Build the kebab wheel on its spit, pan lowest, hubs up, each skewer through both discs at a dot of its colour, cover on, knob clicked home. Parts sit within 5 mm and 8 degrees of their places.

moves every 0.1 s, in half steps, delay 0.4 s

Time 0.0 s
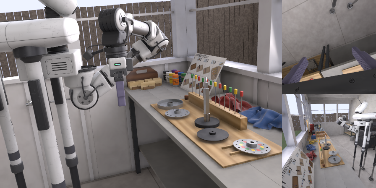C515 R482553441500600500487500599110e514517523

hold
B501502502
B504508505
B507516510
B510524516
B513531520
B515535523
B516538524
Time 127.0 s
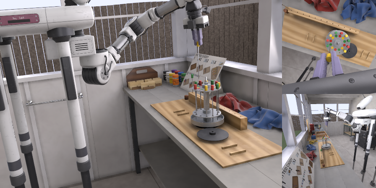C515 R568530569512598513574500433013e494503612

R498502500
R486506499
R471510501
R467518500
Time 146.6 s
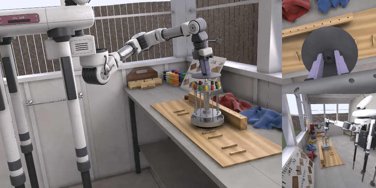C515 R575565563517598505529500404027e499523619

R500504500
R500502500
R500508500
R500516500
hold
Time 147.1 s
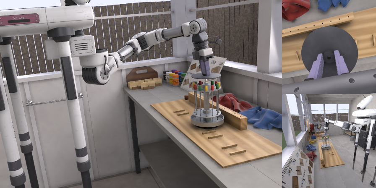C515 R575566563515599505529501404027e500523619

hold
hold
hold
R500500500
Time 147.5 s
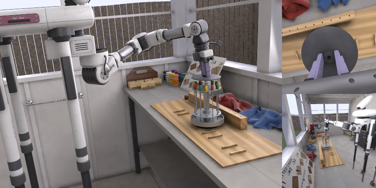C515 R575568563514599506529501404027e500524619

R500506500
R500516500
R500522500
R500522500
R500516500500502500521
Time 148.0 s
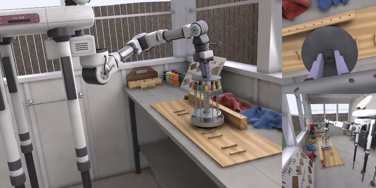C515 R575569563514599506529501404027e500524619

hold
R500504500
hold
hold
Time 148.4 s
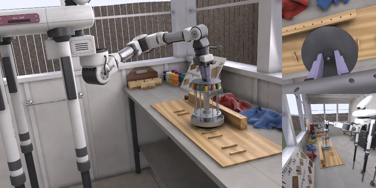C515 R575573563514599506529501404027e500526620

hold
hold
hold
hold
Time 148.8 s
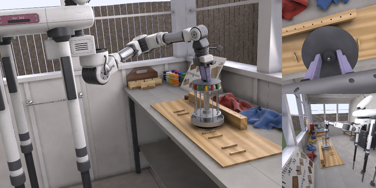C515 R575573563514599505528501404045e500527620

hold
R500484500500500500497
R497464504
R488442520
R479434545
R470454572e451492533
R466486593
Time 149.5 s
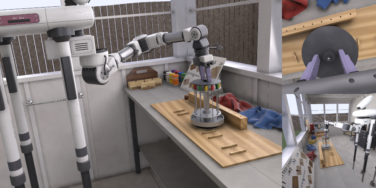C515 R575572563514599505528501404048e500526620

R468512604
R472526605
R477536601
R481542600500498498500
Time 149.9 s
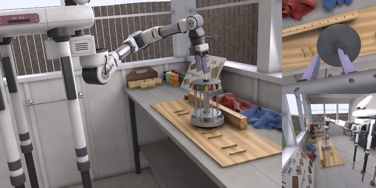C515 R569560575514599505528501404045e489523626

R485546599
R487546599
R492548598
R494550597
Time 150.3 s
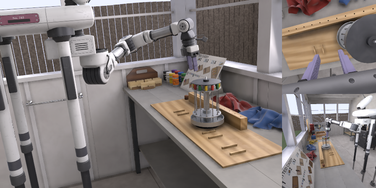C515 R564566598514599505528501404045e475529635

R496552597500500498500e473542513
R498554597
R500556596
R504554596
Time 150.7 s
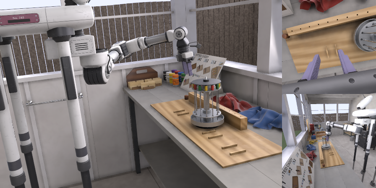C515 R561575616515599505529500404045e468534639

R508554595
R511556594500500498500
R513556592
R515556592
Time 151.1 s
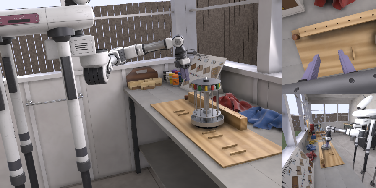C515 R561589640516599505529500404045e462544641

R516552588
R517550581
R517536560502500498500
R513524539
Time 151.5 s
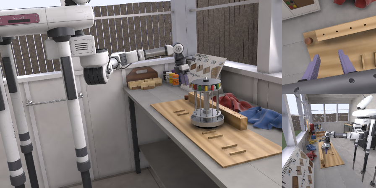C515 R562600658516599504528499404045e464549641

R508510520
hold
hold
hold
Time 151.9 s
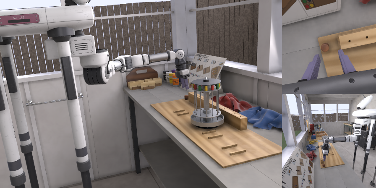C515 R565610675516599504528499404045e472554639

R500512500
R500526502
R502538502
R502544500
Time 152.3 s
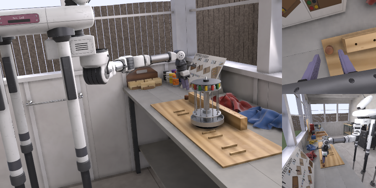C515 R566611678517598505528500404045e474554638

R502542500
R500536500
R500532500
R500526500
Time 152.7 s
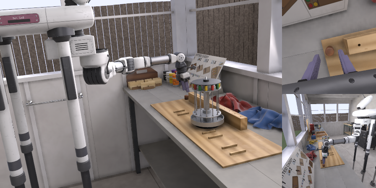C515 R566616678517598505528500404045e475557638

R500514500
hold
hold
R500500500500500500471
